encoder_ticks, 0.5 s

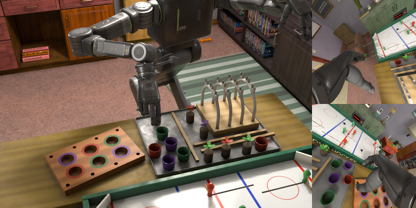R joints 85 76 -77 106 61 -74 54, 496 -434 195, 0 0 -100, 93 -37 0, 65, tips 15 6 124, 24 87 126, 6 85 125, -10 40 66, -21 39 60. L joints 100 10 -48 66 47 -106 38, 599 80 426, 0 0 -100, -100 0 0, 96, tips 15 12 123, 21 -106 124, 4 -106 125, -13 -107 122, -28 -104 102. Torso joints 285. Base. Camera 1406 -931 979, -71 40 -58, 50 87 -2
3020,2916,1176,3252,2738,1211,2662,65,15,6,124,24,87,126,6,85,125,-10,40,66,-21,39,60,3189,2165,1504,2796,2586,839,2481,96,15,12,123,21,-106,124,4,-106,125,-13,-107,122,-28,-104,102,285,0,0,2048

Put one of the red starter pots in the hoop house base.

2890,2910,1128,3240,2626,1350,2749,59,15,10,124,23,84,126,6,84,125,-10,41,66,-21,39,59,3189,2165,1504,2796,2586,839,2481,96,15,12,123,21,-106,124,4,-106,125,-13,-107,122,-28,-104,102,285,0,0,2048
